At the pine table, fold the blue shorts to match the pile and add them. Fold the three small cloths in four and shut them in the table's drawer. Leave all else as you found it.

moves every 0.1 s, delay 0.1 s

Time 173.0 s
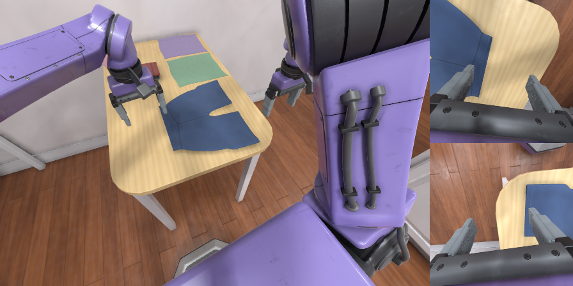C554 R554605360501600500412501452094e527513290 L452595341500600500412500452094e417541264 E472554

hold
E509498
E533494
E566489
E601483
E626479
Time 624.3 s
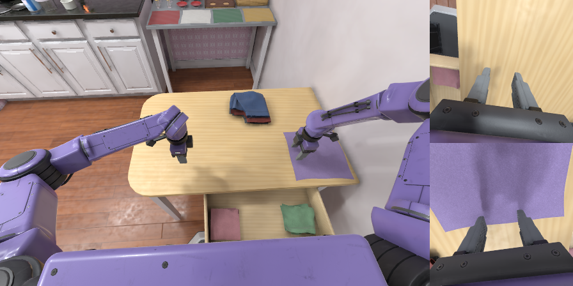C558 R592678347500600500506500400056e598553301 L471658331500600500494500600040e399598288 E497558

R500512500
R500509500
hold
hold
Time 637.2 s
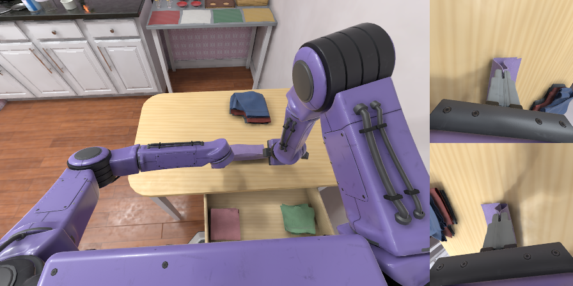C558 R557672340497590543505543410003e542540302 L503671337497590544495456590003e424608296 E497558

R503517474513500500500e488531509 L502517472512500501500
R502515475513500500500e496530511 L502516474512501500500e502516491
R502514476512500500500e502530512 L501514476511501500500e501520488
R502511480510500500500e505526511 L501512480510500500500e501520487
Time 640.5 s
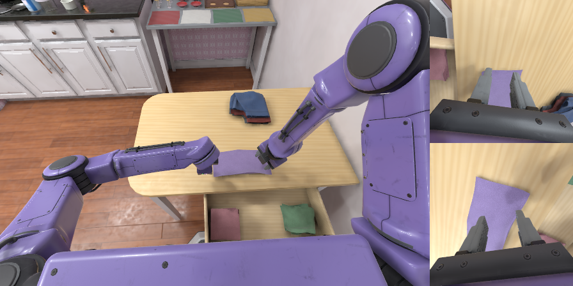C558 R549666331494598520556520419052e555531299 L492662325498596528495472596035e411609291 E497558

R487501507497477496500 L488493506494500500500
R486501506497477496505 L489493506494500500500
R486501505496477496500 L489494506493500500503
R486500505496476497504 L489494506493500499500
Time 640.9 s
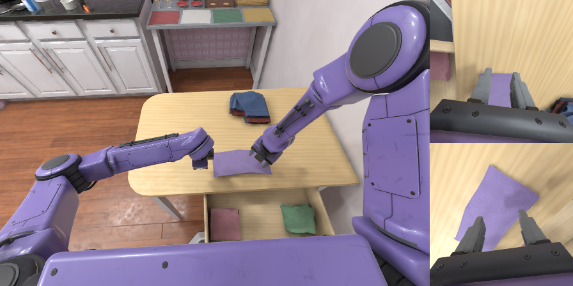C558 R545667333494599515575514436061e557532300 L488660327499598521494479598038e409607290 E497558

R486501505496476497500 L489495506493500499500
R486501505497476497504 L489495506494500500500
R485502504497477497500 L489496505494500500500
R484501504497477497505 L489496505494500500503
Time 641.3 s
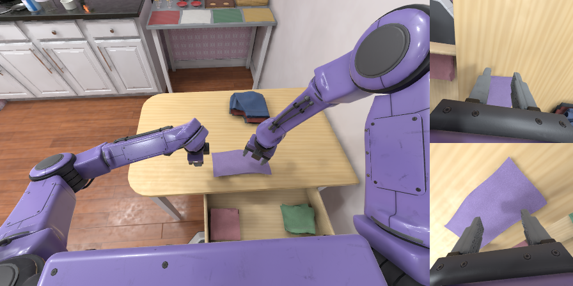C558 R540667334494599510590509458069e561534302 L485658329499599514494486599038e407606290 E497558

R484502502496477496500e501509506 L489497505494500500500
R484502502496476496504e499510506 L489497505493500500500
R483503501496476496500 L490497505493500500500
R483503500496477497500 L490498504494500499500
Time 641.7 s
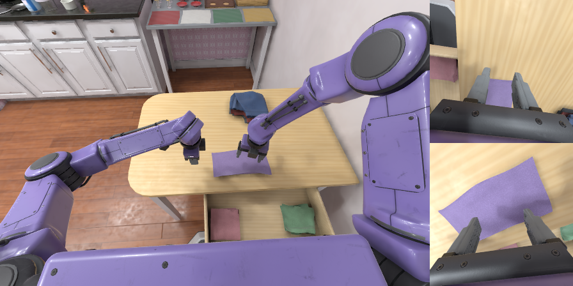C558 R535668335497600504598504482078e562537304 L481657330499600507494493600041e406605290 E497558

R485502500497480497500 L492499503495500499500
R488502499498484498500 L493500503496500500500
hold
R496501499500495500503
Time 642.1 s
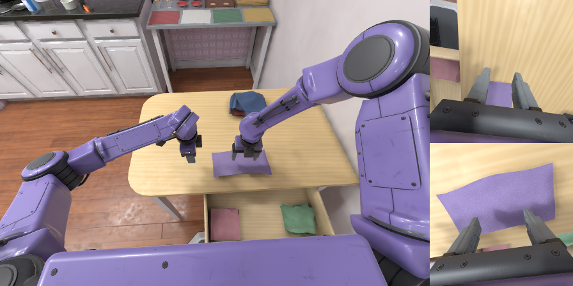C558 R531669335500600501600500503078e561540306 L479657331500600501494499600041e405604290 E497558

R499500500 L499500500
hold
hold
hold
hold
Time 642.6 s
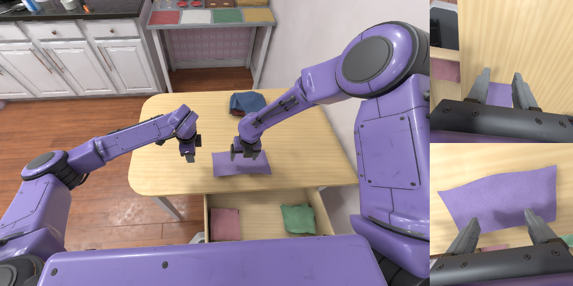C558 R530669335500600501600500506081e561541306 L478657331500600501494499600041e405603290 E497558

R499510500
R498521501
R497530502499500499500
R496532502
R497528502
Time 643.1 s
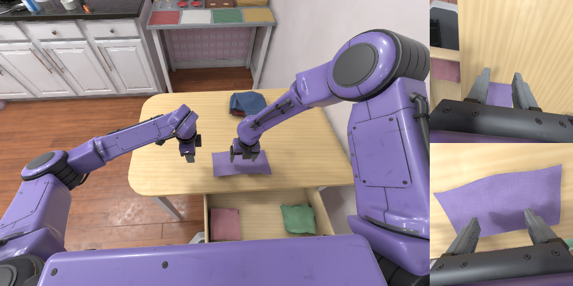C558 R530673335500600500600500506081e559545308 L478657332500600501494499600041e405603291 E497558

R498522501
R500516500501500500500
R500513500
hold
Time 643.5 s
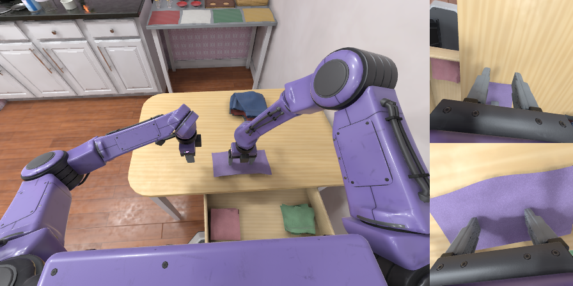C558 R529681336500600500600500506081e557551310 L478657331500600501494499600041e405603290 E497558

R500505500
L500500500
hold
hold
R501503500500500500490
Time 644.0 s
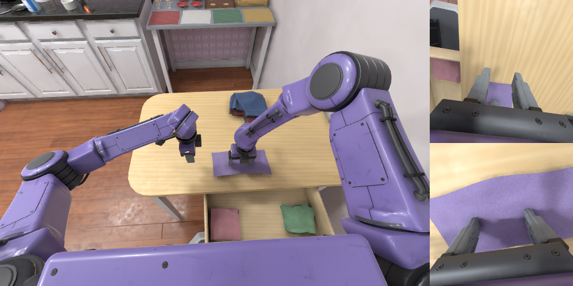C558 R529683336500600501600500506080e556553311 L478657332500600501494499600041e405603291 E497558

R501503500500500500490
hold
hold
R501503500500500499492
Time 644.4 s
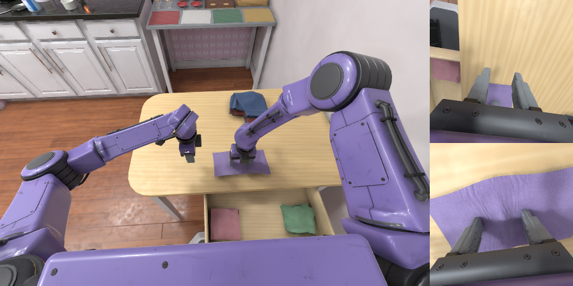C558 R529683336500600501600500506071e556553311 L478657332500600501494499600041e405603291 E497558

hold
hold
hold
R501503500500500500492
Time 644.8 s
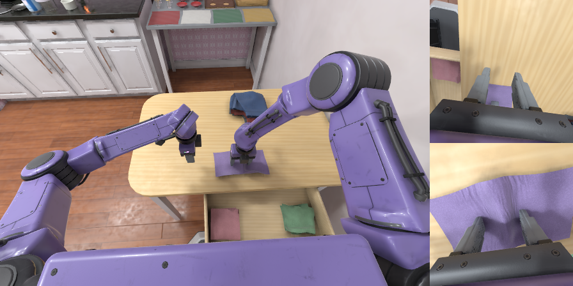C558 R529683336500600501600500506063e556553311 L478657332500600501494499600041e405603291 E497558

hold
hold
hold
R501503500499500499492
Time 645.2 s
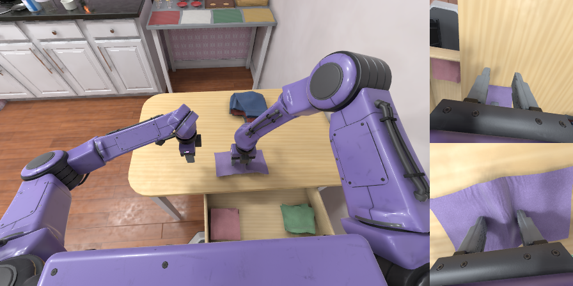C558 R529683336500600501600500506055e556553311 L478657332500600501494499600041e405603291 E497558

hold
hold
R501503500500500500500
R501503500500500500491
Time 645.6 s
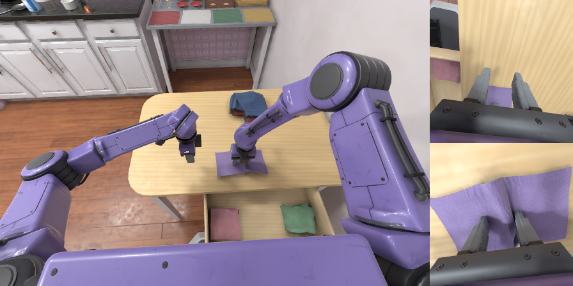C558 R529683336500600500600500506048e556553311 L478657332500600501494499600041e405603291 E497558

hold
hold
hold
R501503499500500500492
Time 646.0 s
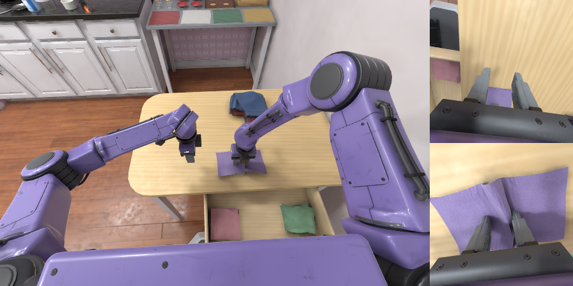C558 R529683336500600500600500506039e556553311 L478657332500600501494499600041e405603291 E497558

hold
hold
hold
R501503499500500499491
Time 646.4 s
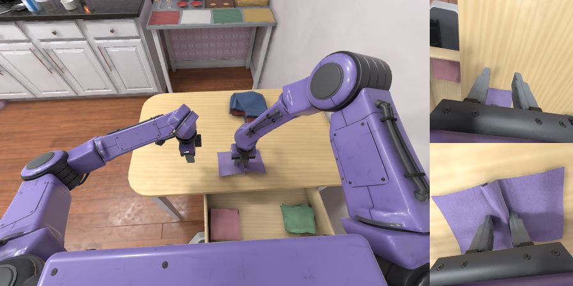C558 R529683336500600501600500506031e556553311 L478657332500600501494499600041e405603291 E497558

hold
hold
hold
R501503500499500500492
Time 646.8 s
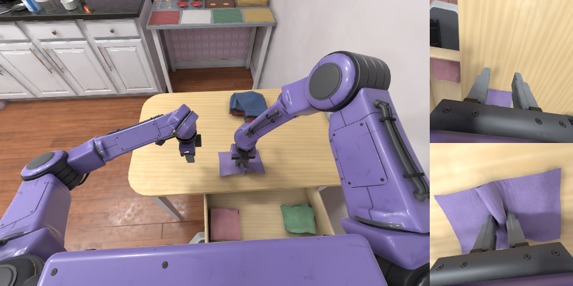C558 R529683336500600501600500506023e556552311 L478657332500600501494499600041e405603291 E497558

hold
hold
hold
R501503500500501500492
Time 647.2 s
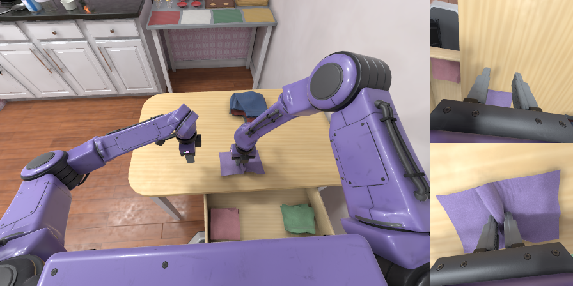C558 R529683336500600500600500507016e556553311 L478657332500600501494499600041e405603291 E497558

hold
hold
hold
R500503499500500499495
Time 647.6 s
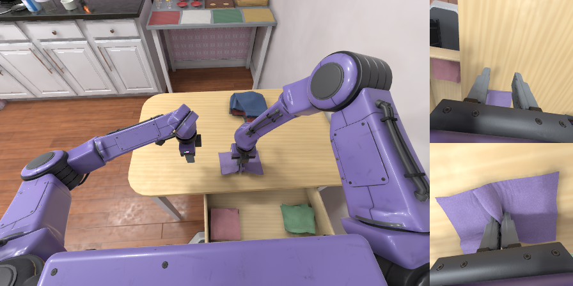C558 R529683336500600500600500506010e556553311 L478657332500600501494499600041e405603291 E497558

R501503499500500499495
hold
R501505499
hold
hold
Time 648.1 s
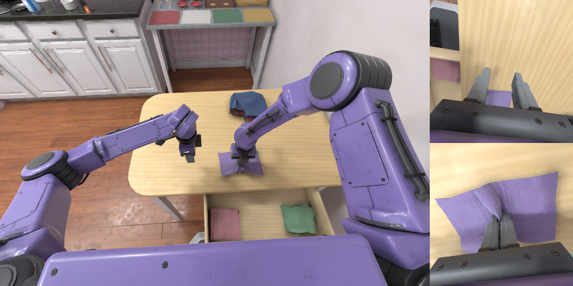C558 R529682336500600501600500506007e556552311 L478657332500600501494499600041e405603291 E497558

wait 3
R501502499
R501498499
R500493499
R500487499
R500483499
